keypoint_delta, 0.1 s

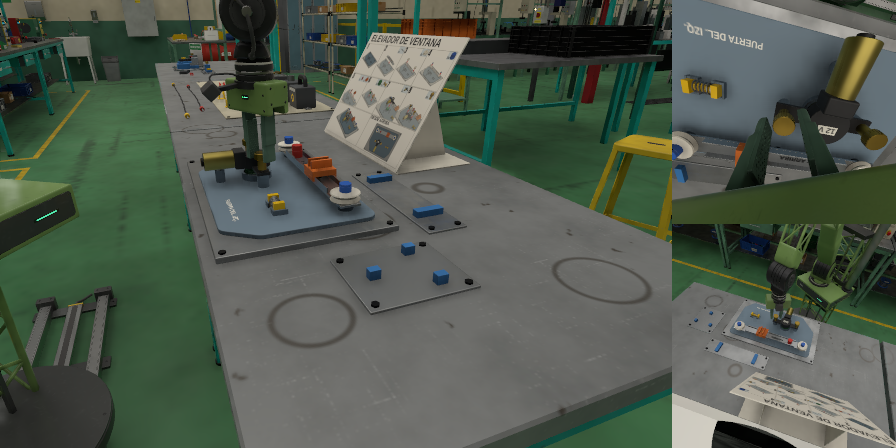R -137 232 778, 0 100 0, -75 0 67, 35. Base. Camera 301, 0 42 91, 100 1 0

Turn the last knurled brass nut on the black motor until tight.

R500500500510500517490500483 B500500500
